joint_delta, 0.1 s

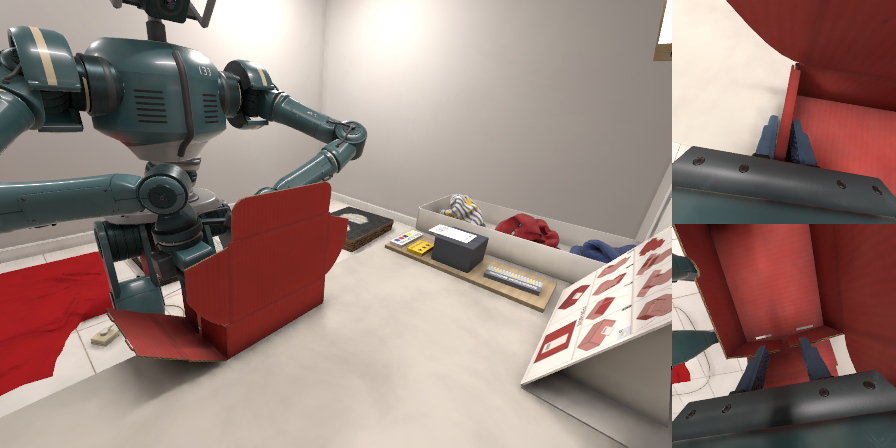R joints 52 37 -66 106 -115 90 -31, 416 -120 881, 0 14 -99, 100 4 1, 44. L joints 73 28 -115 111 -150 81 -79, 428 118 823, 53 15 -83, 4 -99 -16, 18. Torso joints 439. Base. Camera 889 -302 1223, -63 69 -37, 72 69 7

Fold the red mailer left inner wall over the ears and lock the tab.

R498497497491501498496501 L485483488471484498506497 T498
